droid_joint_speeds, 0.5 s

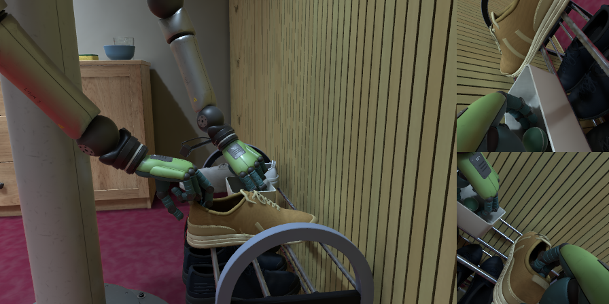R joints 2 8 -64 45 85 31 -49, 325 -35 468, 28 10 -96, 91 30 30, 34, tips 15 23 124, 23 72 126, 6 71 125, -10 40 67, -21 39 60. L joints 22 9 -93 17 -106 -22 134, 418 203 427, 39 31 -87, -56 83 5, 50, tips 15 -14 124, 21 -79 125, 4 -79 125, -9 -33 67, -20 -33 62. Camera 536 -641 727, -21 95 -22, 98 21 -2

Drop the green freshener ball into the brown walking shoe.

[0.00, 0.00, 0.00, 0.00, 0.00, 0.00, 0.00, 0.64, 0.000, 0.000, 0.000, 0.000, 0.000, 0.000, 0.000, 0.000, 0.000, 0.000, 0.000, 0.000, 0.000, 0.000, 0.000, 0.00, 0.00, 0.00, 0.00, 0.00, 0.00, 0.00, 0.81, 0.000, -0.035, 0.000, 0.002, 0.016, 0.003, -0.002, 0.014, 0.005, 0.000, 0.000, 0.000, 0.000, 0.000, 0.000]
